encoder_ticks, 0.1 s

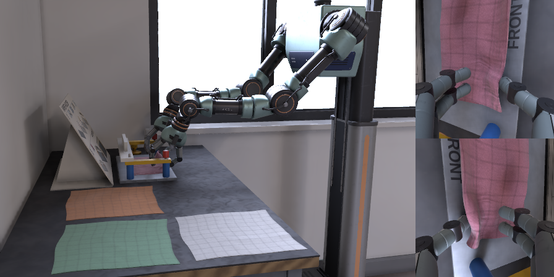R joints 35 -10 56 5 -67 -1, 684 -85 40, 39 25 -88, 91 2 41, 36, tips 0 -27 146, 12 26 146, -12 26 146. L joints 34 -11 57 3 -67 2, 682 83 40, 39 -24 -89, -92 -2 -40, 35, tips 0 27 145, 12 -26 146, -12 -26 147. Torso joints 761. Base. Camera 845 1581 426, -21 -96 -19, -98 22 1
2447,1930,2687,2105,1286,2034,36,0,-27,146,12,26,146,-12,26,146,2439,1921,2698,2081,1284,2068,35,0,27,145,12,-26,146,-12,-26,147,761,0,0,2048

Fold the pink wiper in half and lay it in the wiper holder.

2447,1930,2690,2104,1283,2034,45,0,-36,147,12,30,146,-12,30,146,2439,1921,2699,2080,1283,2069,44,0,35,146,12,-30,146,-12,-31,147,761,0,0,2048
